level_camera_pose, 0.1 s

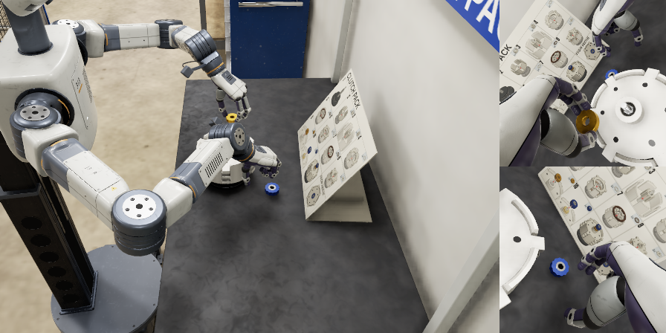R 34 823 859, 0 100 0, 85 0 52, 60, tips 15 10 124, 24 84 125, 6 85 126, -10 40 66, -22 39 60. L -47 742 1043, 0 100 0, -88 0 47, 30, tips 15 -25 124, 24 -70 125, 6 -71 125, -10 -42 56, -22 -42 51. Base. Camera 939, 1 67 74, 100 -1 0
R509706465500600500585500552060t500500500i500500500m500500500r500500500l500500500 L488686511500600500412500547030t500500500i500500500m500500500r500500500l500500500 B500500500

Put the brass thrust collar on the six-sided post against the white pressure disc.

R509706464500600500585500553060m500499500 L484687500500600500412500547016t502480495i498510498m500510497
